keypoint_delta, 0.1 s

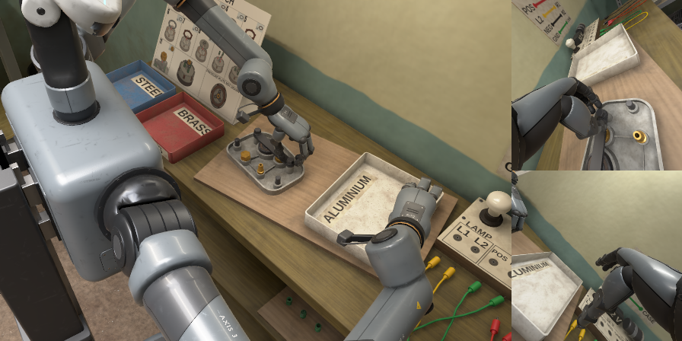R 308 774 633, 31 85 42, 37 -52 77, 96, tips 17 -13 122, 29 106 123, 6 107 125, -18 107 121. L 101 902 922, -1 100 1, -94 -1 33, 24, tips 17 -27 123, 26 -70 124, 6 -67 124, -13 -41 62. Camera 969, 1 72 70, 100 -2 0

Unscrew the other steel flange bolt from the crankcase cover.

R500500500t500500500i500500500m500500500r500500500 L501498497506500503495500499t500500500i500502500m500500500r500501504
